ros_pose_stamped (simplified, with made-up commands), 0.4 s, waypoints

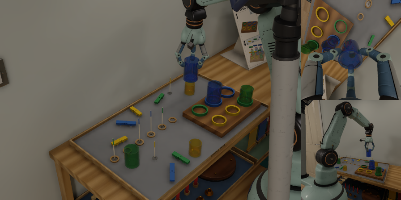R 465 -133 218, 1 0 -100, 100 5 1, 52, tips 0 -36 147, 29 16 146, -28 17 146. Base. Camera -315 882 948, 57 -58 -58, -72 -70 -1
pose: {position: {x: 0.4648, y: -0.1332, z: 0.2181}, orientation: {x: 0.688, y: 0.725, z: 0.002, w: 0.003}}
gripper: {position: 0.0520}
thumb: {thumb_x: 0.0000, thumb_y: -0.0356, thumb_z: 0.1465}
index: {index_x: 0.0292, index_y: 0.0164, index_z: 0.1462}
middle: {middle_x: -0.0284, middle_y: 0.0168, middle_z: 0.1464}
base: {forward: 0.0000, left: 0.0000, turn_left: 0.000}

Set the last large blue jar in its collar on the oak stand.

pose: {position: {x: 0.4027, y: -0.2542, z: 0.2157}, orientation: {x: 0.776, y: 0.630, z: 0.000, w: 0.003}}
gripper: {position: 0.0377}
thumb: {thumb_x: 0.0000, thumb_y: -0.0249, thumb_z: 0.1436}
index: {index_x: 0.0157, index_y: 0.0093, index_z: 0.1416}
middle: {middle_x: -0.0140, middle_y: 0.0082, middle_z: 0.1409}
base: {forward: -0.0002, left: 0.0002, turn_left: 0.000}
